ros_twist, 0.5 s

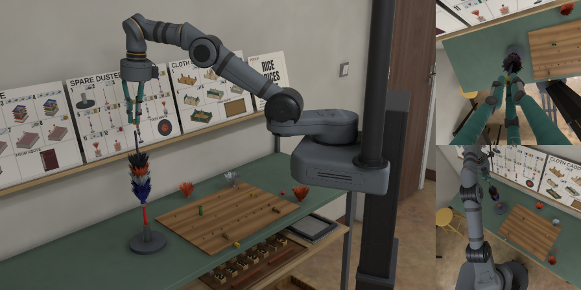R 692 145 488, 11 6 -99, 9 -99 -5, 14. Base. Camera -136 1270 888, 40 -85 -35, -91 -41 -4

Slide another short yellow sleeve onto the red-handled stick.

twist: {linear: {x: 0.007, y: 0.001, z: -0.022}, angular: {x: -0.02, y: 0.01, z: 0.00}}
gripper: {position: 0.013}
cmd_vel: {linear: {x: 0.000, y: 0.000}, angular: {z: 0.000}}
